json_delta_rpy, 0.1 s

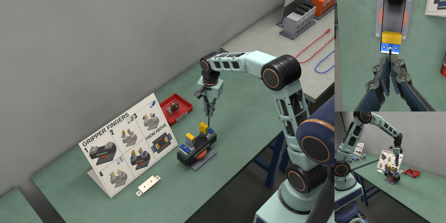R 538 -73 247, -1 2 -100, 93 36 -1, 4. Base. Camera -176 749 1426, 53 -43 -73, -68 -73 -6

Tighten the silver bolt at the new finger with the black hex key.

{"arm": {"position": {"x": 0.3, "y": 0.3, "z": -0.5}, "rotation": {"roll": -0.3, "pitch": 0.3, "yaw": 3.7}, "grip": 0.00}}
